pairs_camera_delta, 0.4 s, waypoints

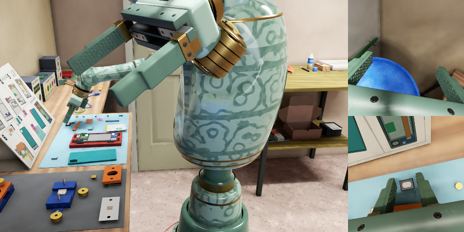R -456 10 1314, -50 82 26, -11 -37 92, 35. L -77 -42 320, -72 64 -27, -57 -33 75, 110. Base. Camera 531, 1 -93 -37

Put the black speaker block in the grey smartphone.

R: position x=+1 y=+12 z=+3 rotation rx=-0.1 ry=+0.0 rz=+0.0 | L: position x=+0 y=+0 z=+0 | base forward=+0 left=+0 turn_left=+0.0
